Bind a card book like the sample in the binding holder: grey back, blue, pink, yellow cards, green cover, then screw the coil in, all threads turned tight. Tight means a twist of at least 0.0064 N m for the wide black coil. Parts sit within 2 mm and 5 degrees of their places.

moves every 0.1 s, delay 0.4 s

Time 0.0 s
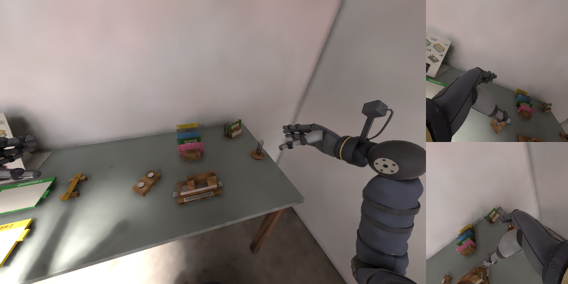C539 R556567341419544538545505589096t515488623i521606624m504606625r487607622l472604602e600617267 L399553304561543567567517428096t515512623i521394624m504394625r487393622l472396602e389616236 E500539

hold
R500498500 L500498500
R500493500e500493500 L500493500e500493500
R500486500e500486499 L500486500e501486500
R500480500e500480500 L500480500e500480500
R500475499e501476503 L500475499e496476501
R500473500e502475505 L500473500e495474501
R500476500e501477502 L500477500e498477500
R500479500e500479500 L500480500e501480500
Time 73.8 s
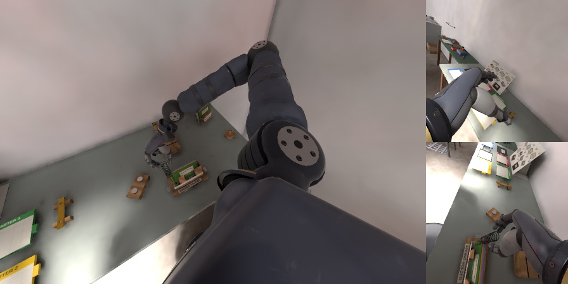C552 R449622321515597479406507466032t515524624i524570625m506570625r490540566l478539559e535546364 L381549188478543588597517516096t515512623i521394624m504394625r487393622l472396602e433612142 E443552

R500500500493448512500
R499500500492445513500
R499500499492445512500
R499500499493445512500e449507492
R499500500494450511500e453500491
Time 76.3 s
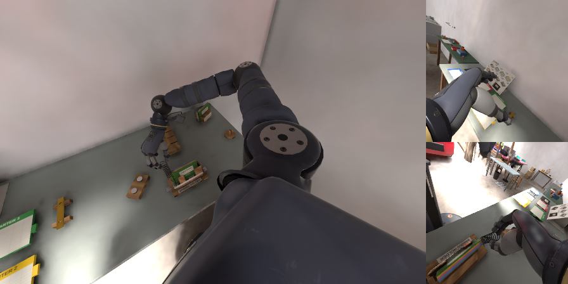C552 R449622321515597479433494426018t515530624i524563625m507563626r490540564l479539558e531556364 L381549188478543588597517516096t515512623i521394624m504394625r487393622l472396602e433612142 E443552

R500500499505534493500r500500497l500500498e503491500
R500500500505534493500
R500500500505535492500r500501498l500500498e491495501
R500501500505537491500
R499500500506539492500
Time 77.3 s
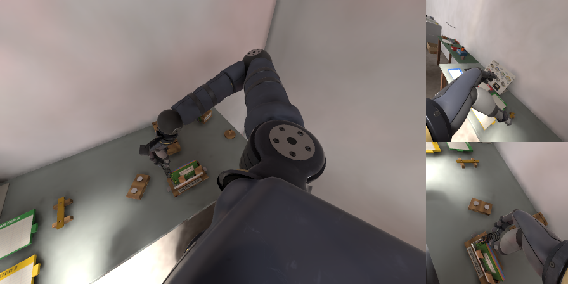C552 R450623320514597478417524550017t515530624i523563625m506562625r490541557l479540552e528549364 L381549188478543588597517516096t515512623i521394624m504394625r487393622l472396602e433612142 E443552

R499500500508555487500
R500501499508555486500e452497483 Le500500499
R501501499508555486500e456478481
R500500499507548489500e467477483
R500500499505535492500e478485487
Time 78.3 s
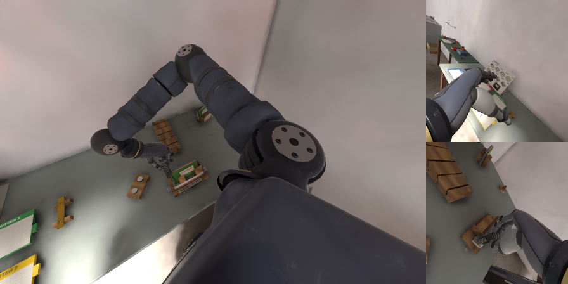C552 R450624320514597479573505569017t514530624i523563625m506562625r490543556l478542550e483541352 L381549188478543588597517517096t515512623i521394624m504394625r487393622l472396602e434612142 E443552

hold
R501501502499500500500
hold
hold
hold
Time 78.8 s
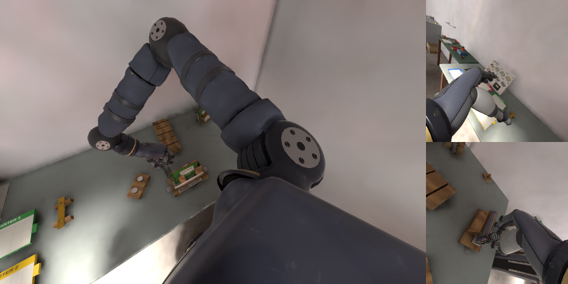C552 R450624320514597479586499551017t514530624i523563625m506562625r490543556l478542550e476528344 L381549188478543588597517517096t515512623i521394624m504394625r487393622l472396602e434612143 E443552

hold
hold
R501500501500499500500t500508498i500497499m500495498
R501500500500498500500t500502500i500499500m500499500
R500499500500496501500t500499500i500501500m500501500
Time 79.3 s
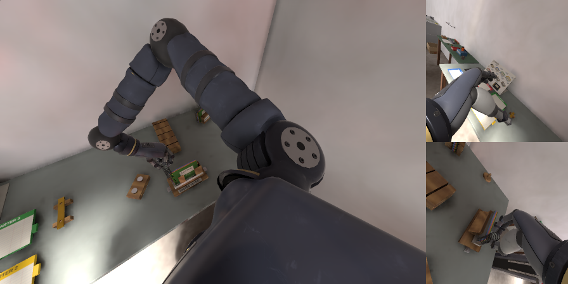C552 R450624320514597478586499551017t514530624i523563625m506562625r490543556l478542550e476528344 L381549188478543588597517517096t515512623i521394624m504394625r487393622l472396602e434612143 E443552

R500499499499491502500t500498500i500502500m500502500
R500500500496473506500t500497500i500504500m500503500e508497505
R501500500493456510500t500496500i500505500m500505500e519505515
R501500500492447512500t501495500i500505500m500505500r500499502l500499503e531515525
R501500500492446513500t501497500r500498506l501497504e539518528
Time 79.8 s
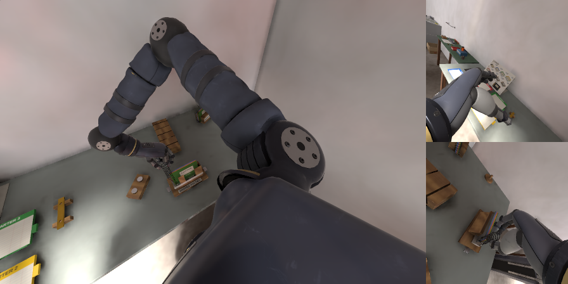C552 R450624320514597479582501557021t514528625i524564625m506564626r490543556l478542550e476528344 L381549188478543588597517516096t515512623i521394624m504394625r487393622l472396602e434612142 E443552

R500500501492446513500r500498504l501498506e544514526
R499499500493446513500r500497504l500499503
R500500499493445513500r500498503l500500502e556514522
R500500499492445513500r500499503l500500502e567522521
R501500501492447512500
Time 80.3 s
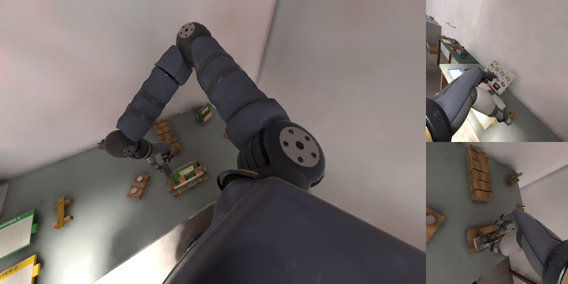C552 R450624320514596478503522597031t515524625i524570625m506570626r490541560l479539555e492533355 L381549188478543588597517516096t515512623i521394624m504394625r487393622l472396602e433612142 E443552

R501500502493449512500r500500502l501500502
R501500501493454511500r500500502
R500501501494460509500r500501501l500500502
R499501501494464508500r500501501l500500501
R499500501495467508500
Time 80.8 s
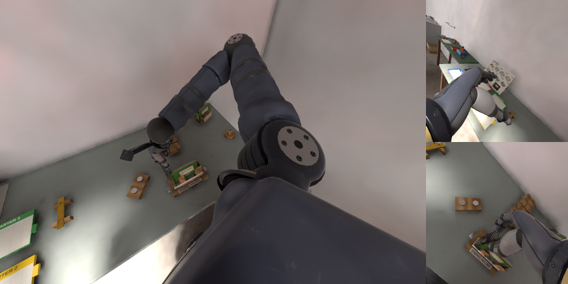C552 R450624320515597479417524551032t515523625i524570625m506570626r490539564l479539558e523541363 L381549188478543588597517516096t515512623i521394624m504394625r487393622l472396602e433612142 E443552

R499500502495470508500
R500500501496471507500e505512500
R500500501496471507500e505521501
R500500500495469507500e501526501 Le501500501
R500500500495466508500e495526500
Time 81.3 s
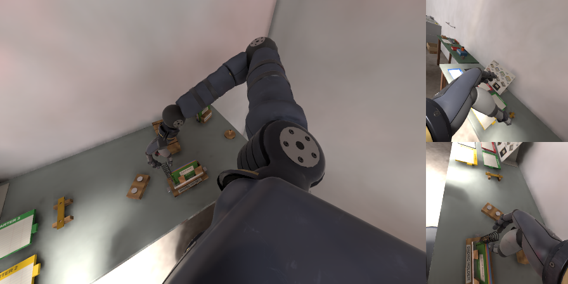C552 R450624320515597478402512487032t515523625i524570625m506570626r490540566l479539560e534542364 L381549188478543588597517516096t515512623i521394624m504394625r487393622l472396602e433612142 E443552

R500501500495463509500e488529500
R500500500494457510500
R500500500493450511500
R499500500492446512500
R499500499492444513500e449513495
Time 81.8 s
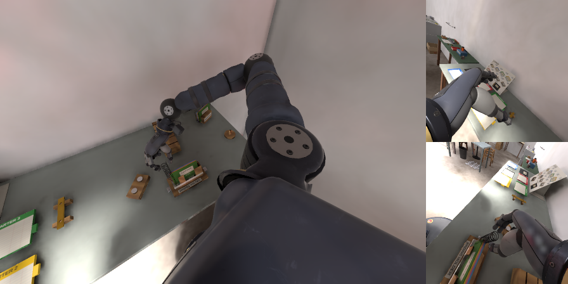C552 R450624321514597479425496434032t515523625i524570625m506570626r490540566l479539560e533555364 L381549188478543588597517516096t515512623i521394624m504394625r487393622l472396602e433612142 E443552

R499500499492444513500
R500500500493447512500e452506490
R500500500496465507500
R500500501499486502500
R501500501
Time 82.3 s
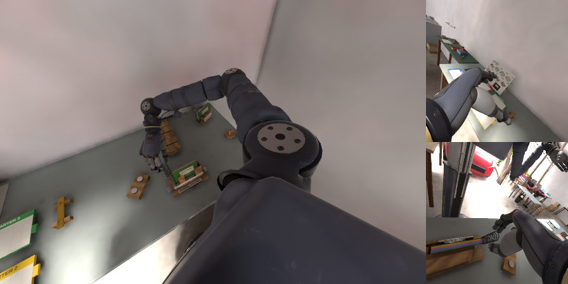C552 R450624320513597478514476404032t515523625i524570625m506570626r490540566l479539560e511563362 L381549188478543587597517517096t515512623i521394624m504394625r487393622l472396602e434612142 E443552

hold
hold
hold
R499500500501501500500t500504500i500498501m501496500
R500500500501502500500t500506500i500496501m501494500
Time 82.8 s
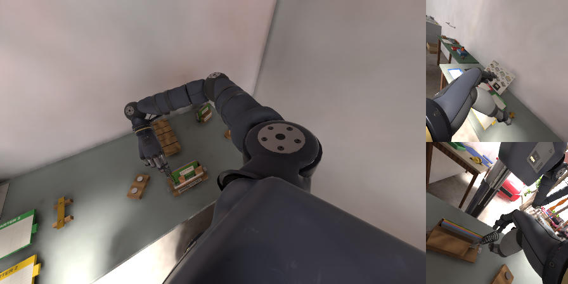C552 R450624320514596478544474414032t515523625i524570625m506570626r490540566l479539560e502564360 L381549188478543588597517516096t515512623i521394624m504394625r487393622l472396602e433612142 E443552

R500500500501504499500i500495500m500494500
R500500500501509498500t500505500i500493500m500494500
R500500500503526494500t500505500i500494500m500494500e522496506
R501501500506544490500t500500499i500496500m500499500
R501501500508553488500t500505498i499498499m500497498
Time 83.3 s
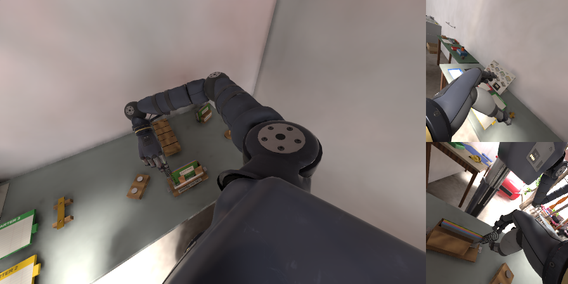C552 R449624320514597479541475413023t515528625i524567626m507565626r490540566l479539560e503564360 L381549188478543588597517516096t515512623i521394624m504394625r487393622l472396602e434612142 E443552

R502501500508555488500t501511497i499497498m499496497r500501498l500500498e550488506
R501501500508555489500t501514496i499496498m499494497r500500497l501500497
R500500500508553489500t501513497e542482501
R500500499506546490500i499494498r500500497l501501497
R500500499505539492500t501511497r500500497e519484499
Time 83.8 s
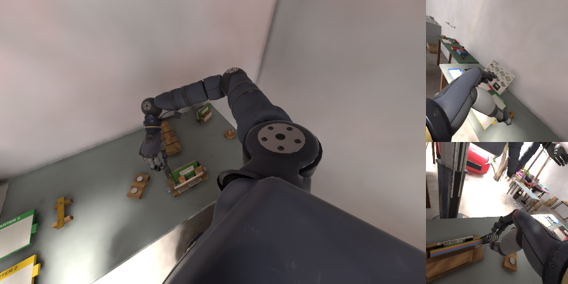C552 R449624320515597479467485407019t515529624i524563626m506562625r490540565l479539559e521560363 L381549188478543588597517516096t515512623i521394624m504394625r487393622l472396602e433612142 E443552

R501500500505535493500l500500498
R501500500505534493500r500500497l500500498
R500500499504533492500
R500500499504533492500t500511497r500501497l500501498
R499500500505534492500e495505501 Le500500500
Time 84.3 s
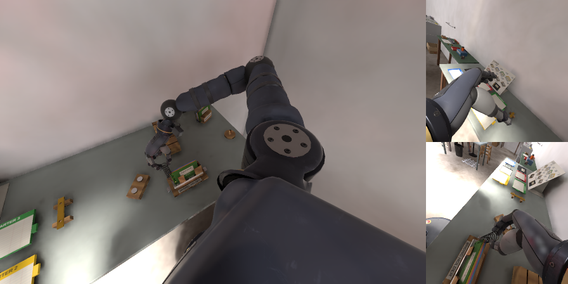C552 R450625320514597479409505459018t515530624i523563625m506562625r491540561l479540555e536552364 L381549188478543588597517516096t515512623i521394624m504394625r487393622l472396602e433612142 E443552

R499500500506537492500
R499500500506540492500r499501499l500501499
R499500500507545491500
R499501500507550489500e449502500
R499501500508554487500r500501499l500501499
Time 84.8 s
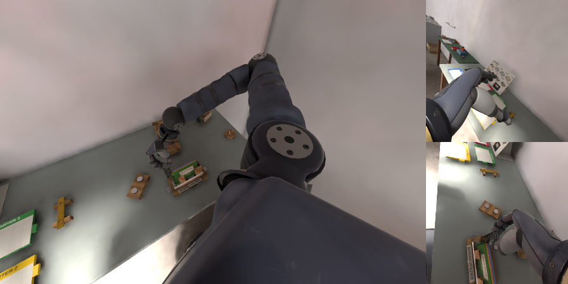C552 R450625320515596478404520521018t515530624i523563625m506562625r491541557l479540552e535552364 L381549188478543588597517516096t515512623i521394624m504394625r487393622l472396602e433612142 E443552

R499501500508555487500
R499501499508555487500e441506488
R500501499508555486500e445501485
R500501500508555486500e450485484
R501501500508555486500e454470481 Le500500501
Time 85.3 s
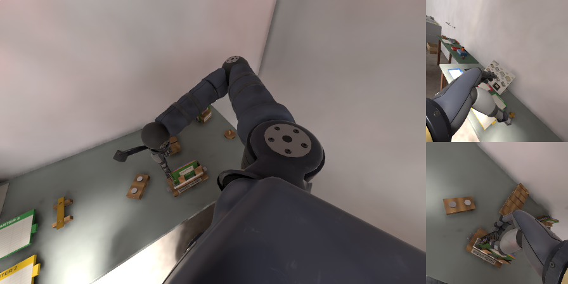C552 R450625320513597478463526589018t515530624i523563625m506562625r490542556l478542551e510555363 L381549188477543588597517517096t515512623i521394624m504394625r487393622l472396602e433612142 E443552

R500500500507548488500e463469482
R499499500505536491500e477477487
R500500499503527493500e479472485
R501500499503524494500e473453475
R500500500503522495500e472451469
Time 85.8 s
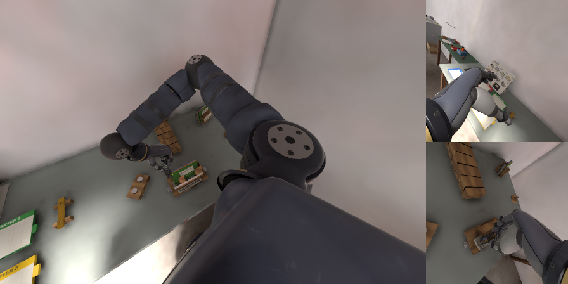C552 R450626320514597479557510581018t515530624i523563625m506562625r490542556l478542551e486547354 L381549188477543588597517517096t515512623i521394624m504394625r487393622l472396602e434612143 E443552

R499499501502514497500e485470480
R499499501501505499500
R501500501
hold
Rt499511497m501495498r500501500
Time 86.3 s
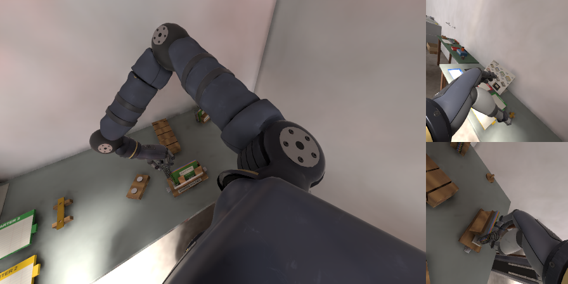C552 R450625320514597479586499552018t515530624i523563625m506562625r490542556l478542551e475528343 L381549188478543588597517517096t515512623i521394624m504394625r487393622l472396602e433612143 E443552

hold
hold
hold
hold
R500500500500499500500t500506498i500497499m500497499
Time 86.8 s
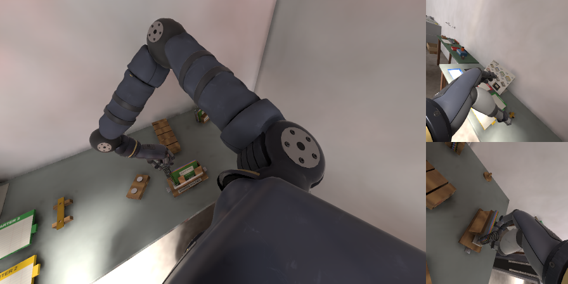C552 R450626320514597479586499551018t514530624i523563625m507563625r490543556l478542551e474528343 L381549188478543588597517517096t515512623i521394624m504394625r487393622l472396602e433612142 E443552

R500500500499498501500t500501500i500499500m500499500
R500500500499496501500t500499500i500501500m500501500
R500499500499491502500t500498500i500503500m500503500
R500500500496474506500t500497500i500504500m500504500e508497505
R501500500493456510500t500495500i500505500m500506500r500499502l500499501e522509519
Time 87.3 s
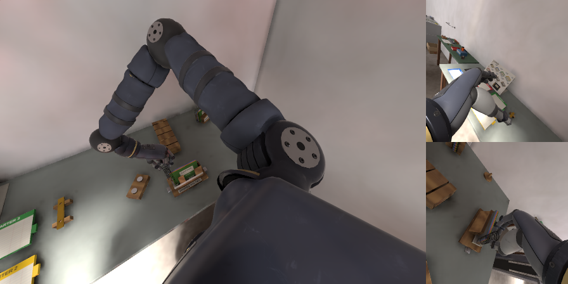C552 R450626320514597478585499553019t514529624i524563625m507563625r490543556l478542551e475528343 L381549188478543588597517516096t515512623i521394624m504394625r487393622l472396602e433612142 E443552

R501500499492447512500t501496500r500497503l500498504e533520529
R501500500493446513500r500497504l501498506e538520529
R500500501493446513500r500499506l500499504e544516527
R500500500492445513500r500500505l500500502
R500500499492445513500r500500504l500500502e559514523
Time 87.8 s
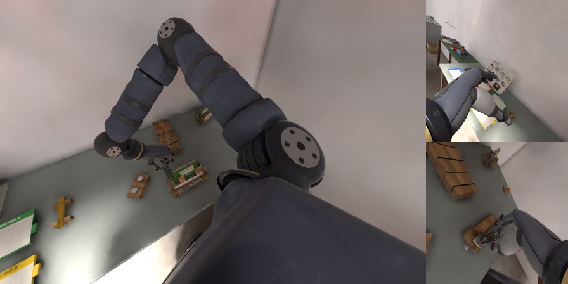C552 R450626320515596478543514589030t514524624i524569625m507569626r490542558l478541552e483531350 L381549188478543588597517516096t515512623i521394624m504394625r487393622l472396602e433612143 E443552

R500499500492446513500
R501500501493446513500r500500502
R501500502493447513500l501500501
R501500501493453511500
R500500501494460509500
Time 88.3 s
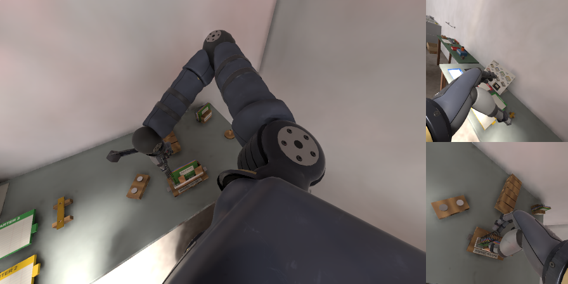C552 R450625320515596478444527579032t515523624i524570625m507570626r490540565l478540558e510539362 L381549188478543588597517516096t515512623i521394624m504394625r487393622l472396602e433612143 E443552

R499501500494464508500l500499501e517495499
R499501501495468507500
R499500502496472507500e508504500
R500500501496473507500e510515501
R500500501496472507500e507523501
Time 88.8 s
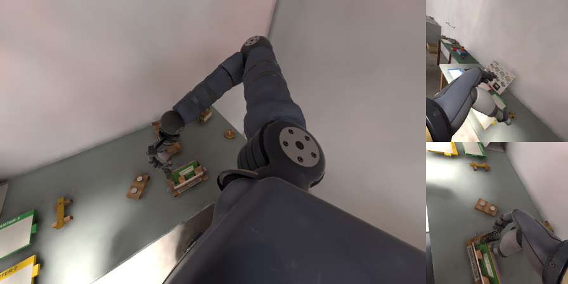C552 R450626319515596478402517508032t515523624i524570625m507570626r490540566l479540559e531541364 L381549188478543588597517516096t515512623i521394624m504394625r487393622l472396602e433612142 E443552

R500500501496469507500e503526501 Le500500500
R500500500495467507500e498528501 Le500500500
R500500499494466508500e493528500
R500500499494459509500e483527500
R500500500493451511500
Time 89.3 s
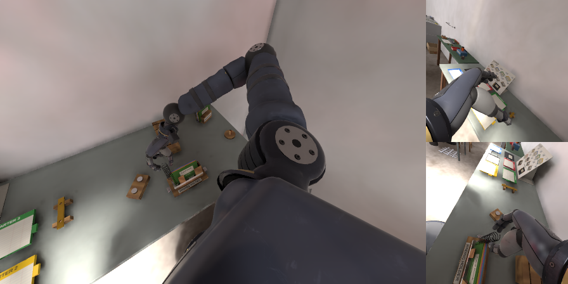C552 R450626320514597479410504457032t515523624i524570625m507570626r490540566l479539559e534548364 L381549188478543588597517516096t515512623i521394624m504394625r487393622l472396602e433612142 E443552

R499500500492446513500
R499500500492445513500
R499500500492445512500e449510492
R500500500493445512500
R500500500495461509500
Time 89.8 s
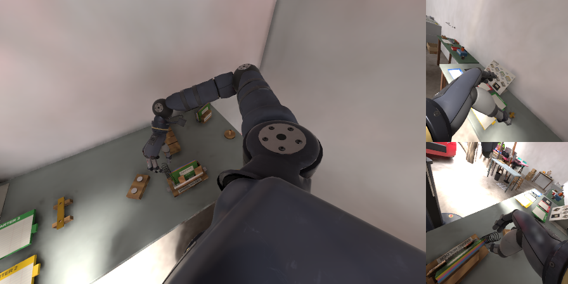C552 R450626320514597478469483406032t515523624i524570625m507570626r490540566l479539559e522561363 L381549188478543588597517517096t515512623i521394624m504394625r487393622l472396602e433612142 E443552

R500501500498482503500
hold
R501500501
hold
hold
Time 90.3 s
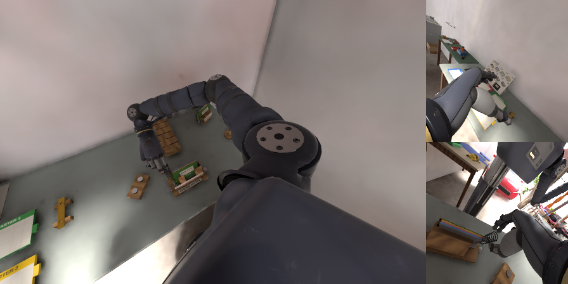C552 R450626320514596477544473414032t515523624i524570625m507570626r490540566l479539559e503566360 L381550188478543588597517517096t515512623i521394624m504394625r487393622l472396602e434612143 E443552

R500500500501501500500t500501500i500499500m499498500
R501500500501502500500t500505500i500496500m499494500
R501500500501504499500i500496500e504496502
R501500500501509498500t500504500i500495500m500494500
R500500500504527494500t500504500i500495500m500494500
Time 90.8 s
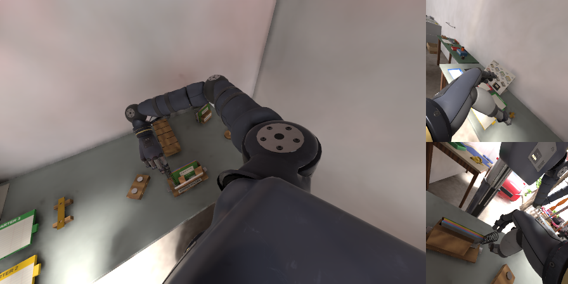C552 R450626320514597478544474414031t515523624i524570625m507570626r490540566l479539559e503566359 L381550188478543588597517517096t515512623i521394624m504394625r487393622l472396602e434612143 E443552

R501500500507544490500t500504500i500495500m500494499e540493509
R502500500508553489500t500499500i500495500m500499499
R502501500508555489500t500504499i499499500m500498499
R501501500507556488500t501509498i499498499m500496498r500500498l500500498e547486503
R500501500507554488500t502513496i499497498m500493497r500500497l501500497e539480501
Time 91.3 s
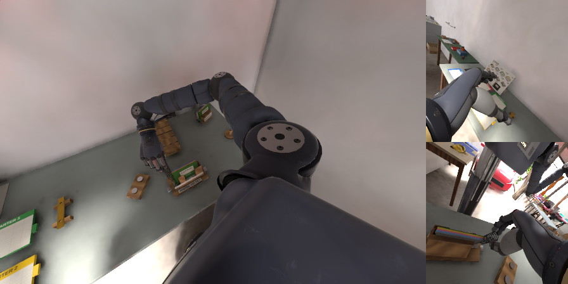C552 R450626320515597479507478403019t515528625i524563625m506562626r490540566l479539559e512564362 L381549188478543588597517516096t515512623i521394624m504394625r487393622l472396602e434612143 E443552

R500500500506547490500t502511497i499495498
R501500500506539492500r500500497l501501497
R501500500505534493500m500494498r500500497e512488499
R500500499505533493500r500500497l500500498
R500500499504532493500r500500497l500500498
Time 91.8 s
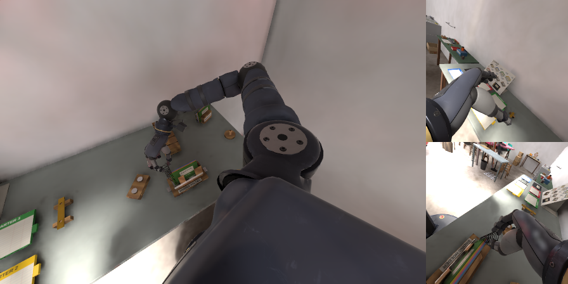C552 R450627320515597478421498438017t515530624i524562625m506562625r490540563l479539557e533556364 L381550188478543588597517516096t515512623i521394624m504394625r487393622l472396602e434612143 E443552

R500500499504532493500e497493501
R500501500505534492500t500510498r500501497l500501498
R500500500506537491500
R499500500506540491500
R499501500507545491500t500510497r499501499l500501499e464503502
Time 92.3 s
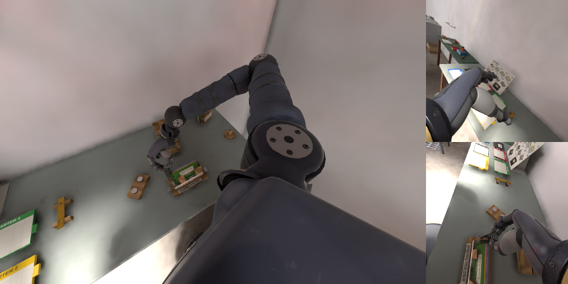C552 R450627320515596478401514494017t516530624i523562625m506562625r491540559l479540553e537551364 L381549188478543588597517516096t515512623i521394624m504394625r487393622l472396602e433612143 E443552

R499501500507551489500
R499501500508554488500e441502497
R499501500508555487500r500501499
R499500499508555487500e441505487
R500500499508555487500
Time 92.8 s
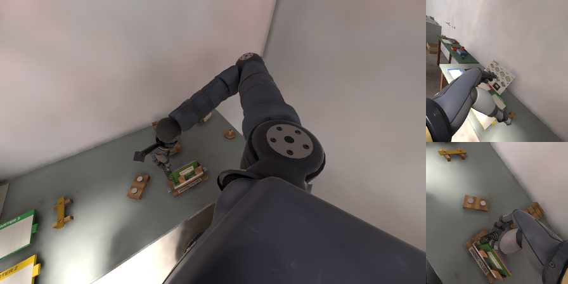C552 R450627320514597478429525566018t515530624i523562625m506562625r490541557l478541551e521552364 L381549188477543588597517517096t515512623i521394624m504394625r487393622l472396602e433612143 E443552

R500501499508555486500e452498483
R501502499507555486500e456480482 Le499500498
R499500500506545489500e468474485
R499499500504530493500e480481489
R500500500503519496500e488490493
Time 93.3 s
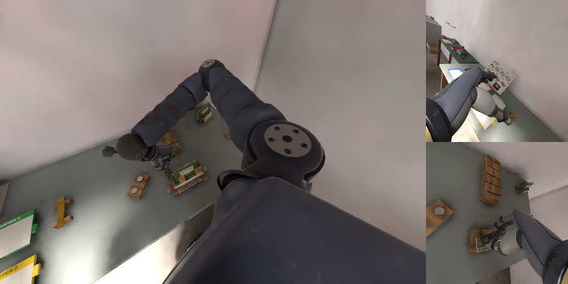C552 R450627320514597478524518595018t515530624i523562625m506562625r490542556l478541551e494554358 L381549188477543587597517517096t515512623i521394624m504394625r487393622l472396602e433612142 E443552

R501500499502515496500e492492495
R501501498501514496500e482469485
R500500500502515497500e477452477
R499499501503515497500e478458475
R499500500502513497500e484476481
